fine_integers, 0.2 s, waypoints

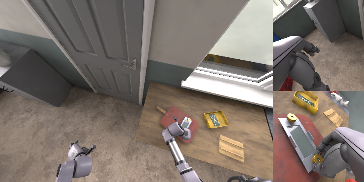R 209 -386 54, 0 -1 -100, -42 -91 1, 17, tips 12 31 124, 22 62 125, 5 63 125, -12 43 56, -28 40 51. L 294 325 179, 13 2 -99, -61 -79 -9, 96, tips 15 12 123, 26 -105 124, 5 -106 125, -16 -106 122, -40 -102 103. Base. Head -15 63. Camera 221 -16 953, 44 -12 -89, -26 -97 0
20908,-38577,5437,30581,-6764,52,1680,1215,3065,12413,2179,6187,12455,500,6304,12514,-1180,4323,5604,-2774,4013,5076,29388,32472,17889,-29115,10082,-1762,9600,1501,1197,12309,2592,-10542,12444,500,-10618,12530,-1612,-10640,12166,-3972,-10203,10318,0,0,0,-2606,10986

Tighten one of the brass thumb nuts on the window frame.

20787,-38439,5239,30395,-7590,-82,3,2367,6595,10809,2083,4547,11809,500,4689,11784,-1172,4332,5606,-2733,3941,5133,29365,32499,17897,-29110,10087,-1757,9600,1500,1195,12310,2591,-10540,12445,500,-10616,12531,-1612,-10640,12166,-3972,-10202,10319,-8,-13,4,-2598,10986
